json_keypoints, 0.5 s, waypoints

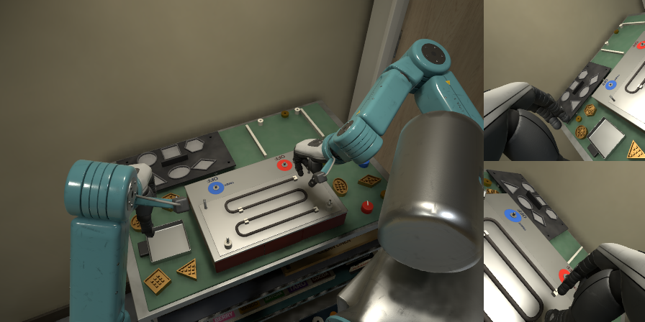R 434 -84 980, 0 1 -100, 99 -17 0, 12, tips 15 28 124, 15 67 126, 6 43 74. L 486 285 1139, 0 0 -100, -85 53 0, 59, tips 15 -10 124, 21 -84 126, 4 -84 125. Base. Camera 78 415 1683, 52 -44 -73, -67 -74 -3
{"right": {"points": [433.7, -84.6, 1099.5, 417.6, -81.1, 979.6, 449.6, -86.7, 979.5], "thumb": [14.6, 27.7, 124.3], "index": [15.5, 67.0, 125.7], "middle": [6.2, 43.4, 74.2]}, "left": {"points": [485.7, 285.3, 1259.4, 452.3, 305.9, 1139.2, 519.8, 263.8, 1139.6], "thumb": [14.8, -9.8, 124.4], "index": [21.1, -84.2, 125.6], "middle": [4.2, -84.4, 125.2]}, "base": [0.0, 0.0, 0.000]}

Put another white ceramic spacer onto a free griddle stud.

{"right": {"points": [430.6, -84.0, 1101.6, 415.0, -81.2, 981.5, 447.4, -86.9, 981.7], "thumb": [14.8, 28.2, 124.3], "index": [15.4, 66.7, 125.7], "middle": [6.6, 43.6, 73.8]}, "left": {"points": [482.3, 284.2, 1261.6, 449.4, 305.0, 1141.5, 516.9, 263.8, 1141.8], "thumb": [14.8, -9.7, 124.4], "index": [21.1, -84.6, 125.8], "middle": [4.2, -83.9, 125.4]}, "base": [12.6, 3.2, 0.000]}
